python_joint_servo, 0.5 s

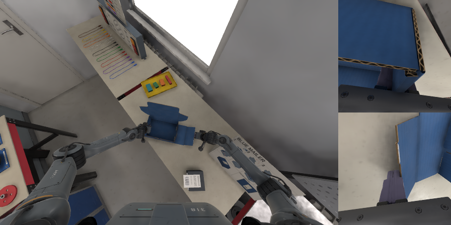R joints 1 36 -37 84 -35 -29 86, 375 -209 36, 25 32 -91, 14 92 36, 0. L joints 35 35 -90 76 -10 -35 85, 460 181 26, 45 -10 -89, 22 98 1, 13. Torso joints 709. Base. Head 0 69. Camera 216 0 966, 36 0 -93, 0 -100 0
right.servo_j([0.023, 0.632, -0.643, 1.466, -0.611, -0.504, 1.495])
right.gripper.move(0.000)
left.servo_j([0.603, 0.603, -1.563, 1.320, -0.168, -0.613, 1.476])
left.gripper.move(0.013)
torso.move(0.709)
base.move(0.000, 0.000, 0.000)
head.move(0.000, 1.200)

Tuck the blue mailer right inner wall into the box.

right.servo_j([0.027, 0.631, -0.636, 1.493, -0.641, -0.504, 1.512])
right.gripper.move(0.005)
left.servo_j([0.596, 0.581, -1.574, 1.285, -0.140, -0.593, 1.464])
left.gripper.move(0.000)
torso.move(0.708)
